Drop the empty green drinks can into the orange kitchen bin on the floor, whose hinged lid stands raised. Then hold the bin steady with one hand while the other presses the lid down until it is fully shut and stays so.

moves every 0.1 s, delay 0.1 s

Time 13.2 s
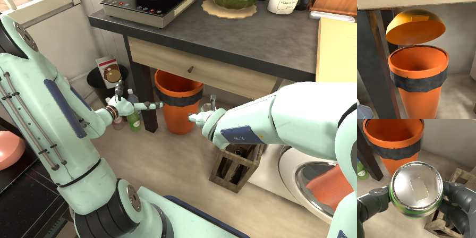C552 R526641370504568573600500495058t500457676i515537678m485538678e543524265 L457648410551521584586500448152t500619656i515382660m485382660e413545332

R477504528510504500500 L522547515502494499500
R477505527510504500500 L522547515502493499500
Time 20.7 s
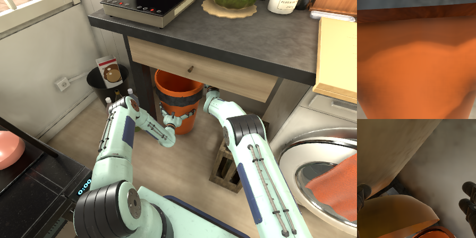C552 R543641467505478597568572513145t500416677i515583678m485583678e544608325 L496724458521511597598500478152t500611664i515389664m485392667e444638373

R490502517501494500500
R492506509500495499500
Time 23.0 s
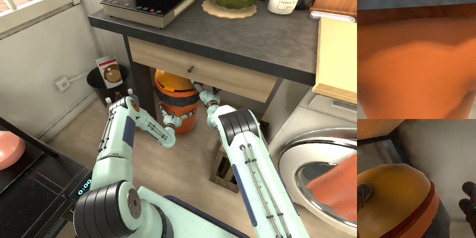C552 R534665452488501599587549510146t500415677i515583678m485583678e538600322 L496724458522511597598500478152t500611664i515389664m485391667e444638373

R500506498
R500506499
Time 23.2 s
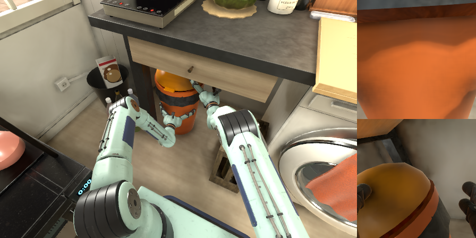C552 R534667452488501599587549510146t500415677i515583678m485583678e537600323 L496724458522511597598500478152t500611664i515389664m485391667e444638373

R499506499
R499506498500500499500
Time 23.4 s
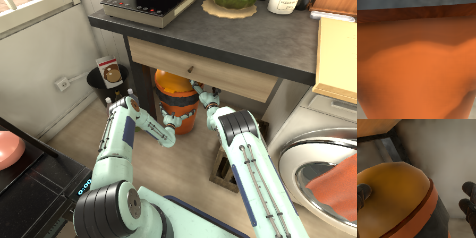C552 R534668451488501599587549510146t500415676i515583678m485583678e538601323 L496724458522511597598500478152t500611664i515389664m485391667e444638373

R499506498
R499506499
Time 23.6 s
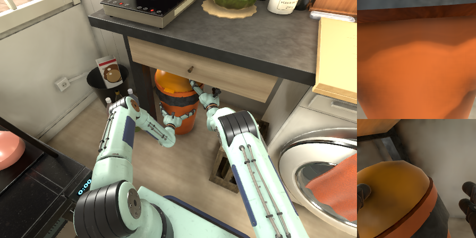C552 R534669451488501599587549510146t500415676i515583678m485583678e538602323 L496724458522511597598500478152t500611664i515389664m485391667e444638373

R499504499
R499505498
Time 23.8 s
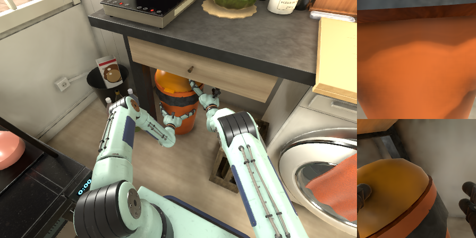C552 R534670451488501599587548510146t500415677i515583678m485583678e538603323 L496724458522511597598500478152t500611664i515389664m485391667e444638373

R499506498
R499507498
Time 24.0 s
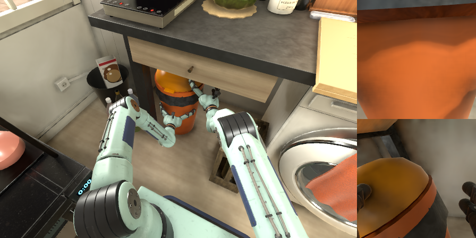C552 R534671450488501599587548510146t500415677i515583678m485583678e538603323 L496724458522511597598500478152t500611664i515389664m485391667e444638373

R500500500500500500500 L500500500
hold
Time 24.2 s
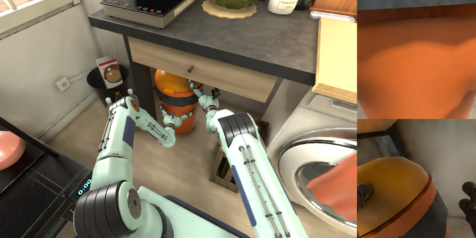C552 R534671450488501599587549510147t500414676i515583678m485583678e538604323 L496724458522511597598500478152t500611664i515389664m485391667e444638373

hold
hold
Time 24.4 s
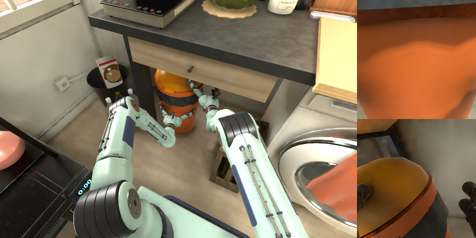C552 R534671450488501599587549510146t500415676i515583678m485583678e538603323 L496724458522511597598500478152t500611665i515389664m485391667e444638373

hold
Rt500502501
Lt500495503
R502496494 L499499494t500498502i500503502m500501501
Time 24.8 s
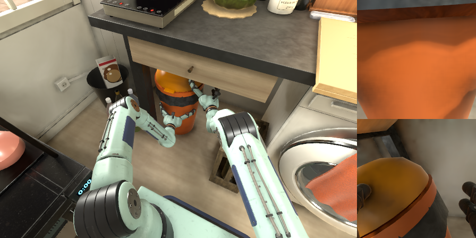C552 R534671450488501599587549510146t500415677i515583678m485583678e538603323 L496724458521511597598500478152t500611665i515389664m485391667e444638373

R506491484 L496498483t500501500i500499500m500499500
R507485474499500498500 L494497476t500501499i500498499m500499499
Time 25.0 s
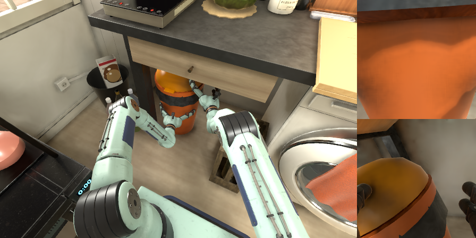C552 R534670448488501599587549510145t500416677i515583678m485583678e538602323 L496724456521511597598500478152t500609666i515391665m485392667e444638373

R504483467498500496500t500499500e494461490 L494497474t500504496i500495497m500496496
R496483461496499491500t500499499e486456485 L494496472499500500500t500506494i500492496m500493495
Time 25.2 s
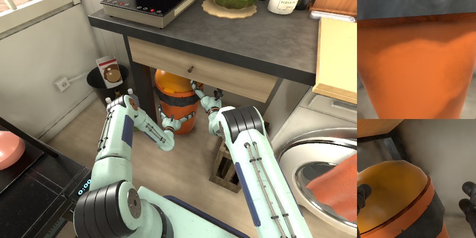C552 R536667442488502599588547510145t500416677i515583678m485583678e539596322 L495723451522511597598500478152t500611665i515389664m485391667e443636373

R486485457495498487500e478456480 L493495469498500500500t500508492i500493496m500490493
R481485455494497484500e473456476 L493492466496500501500
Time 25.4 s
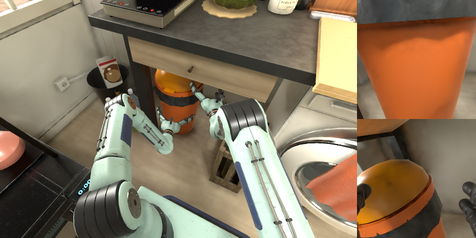C552 R535664433487506599591541509145t500416677i515583678m485583678e536586319 L493722444522512597598500478152t500614661i515383662m485387663e441634373

R479486454493496483500e470458472 L492490462493500502500m500496498
R480485454493496483500e471460469 L491487460490500502500t500501499m500498499
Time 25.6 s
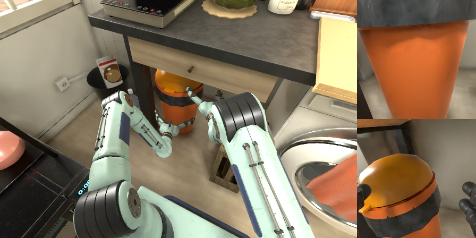C552 R530661424486513598595530509145t500415676i515583678m485583678e531578314 L492721436522516596598500478152t500618657i515381660m485383661e439631374

R479487455493495484500e472464467 L490487460489500502500
R482489462494496487500e477470470 L492488465490500502500
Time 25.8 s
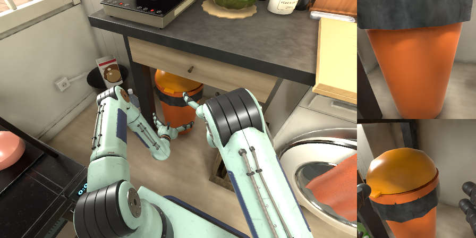C552 R526658414485519597598519511146t500415676i515583678m485583678e524569308 L490718428521524595598500478152t500619656i515381660m485381660e436625374

R487491471495497490500e483478476 L494491472492499502500
R492495482497498493500 L497494483494500501500
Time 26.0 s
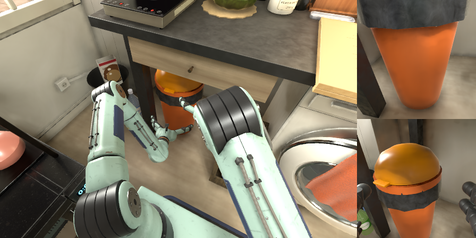C552 R522656406484525596598511514146t500415676i515583678m485583678e519562301 L488716421521531593598500478152t500619656i515381660m485381660e434619374

L499497493
hold
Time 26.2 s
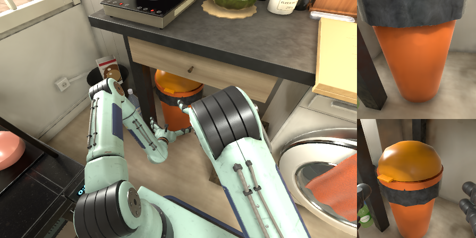C552 R521655403484527595599507515146t500415676i515583678m485583678e517559298 L487715418521534592598500478152t500619656i515381660m485381660e433615374

hold
hold
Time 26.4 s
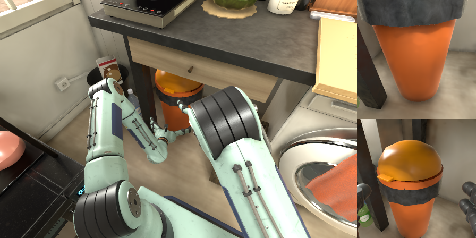C552 R521655403484527595599507515146t500415676i515583678m485583678e516559297 L487715417521534592598500478152t500619656i515381660m485381660e433615374

hold
hold
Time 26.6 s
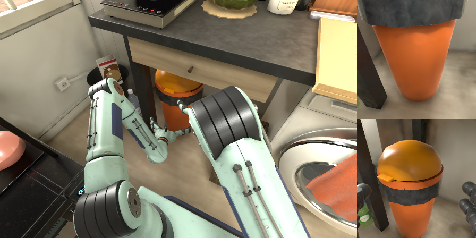C552 R521655403484527595599507515146t500415676i515583678m485583678e516559297 L487715417521534592598500478152t500619656i515381660m485381660e433615374

hold
hold
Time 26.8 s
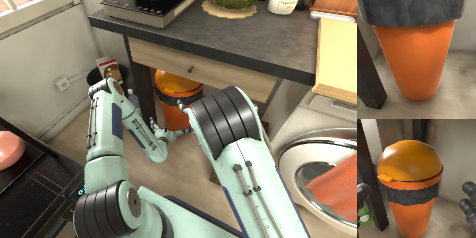C552 R521655403484527595599507515146t500415676i515583678m485583678e516559297 L487715418521534592598500478152t500619656i515381660m485381660e433615374

hold
hold
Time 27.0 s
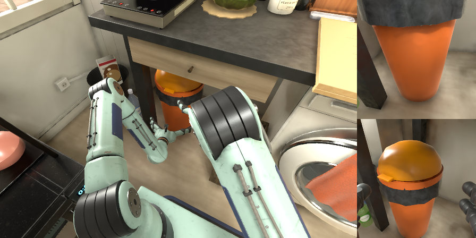C552 R521655403484527595599507515146t500415676i515583678m485583678e516559297 L487715418521534592598500478152t500619656i515381660m485381660e433615374

done
